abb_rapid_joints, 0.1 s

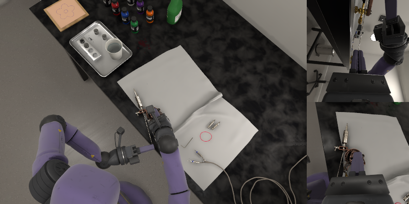R joints 58 0 -65 74 -132 42 -26, 436 181 58, 36 74 -57, 93 -22 31, 0. L joints 35 56 -93 113 -85 -57 40, 340 97 20, 89 -45 0, 1 4 100, 1. Torso joints 272. Camera 222 -39 1034, 23 25 -94, 75 -67 1
T_ROB_R: MoveAbsJ [58.2,-0.1,-64.7,73.7,-132.3,42.3,-25.9], vmax, fine, tool0;
T_ROB_R: g_MoveTo 0.0;
T_ROB_L: MoveAbsJ [35.1,55.9,-93.3,112.9,-84.7,-56.6,39.8], vmax, fine, tool0;
T_ROB_L: g_MoveTo 0.5;
Set_torso [272.3];

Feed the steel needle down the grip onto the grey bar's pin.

T_ROB_R: g_MoveTo 0.3;
T_ROB_L: MoveAbsJ [35.3,56.2,-92.6,112.6,-83.6,-56.6,40.5], vmax, fine, tool0;
T_ROB_L: g_MoveTo 0.2;
